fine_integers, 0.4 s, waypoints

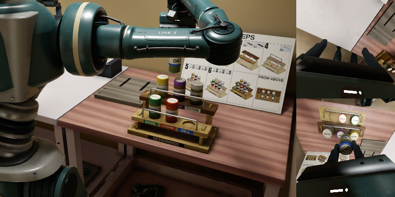R 307 -415 1104, 1 1 -100, -8 100 1, 39. L 484 111 1119, 0 0 -100, 0 -100 0, 110. Base. Camera -719 -487 1446, 88 14 -45, 16 -99 2
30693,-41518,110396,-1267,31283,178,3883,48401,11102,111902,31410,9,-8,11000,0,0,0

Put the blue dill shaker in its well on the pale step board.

23695,-46516,105922,6902,30577,87,3402,48397,11112,111908,31415,9,5,11000,-53,-9,-1
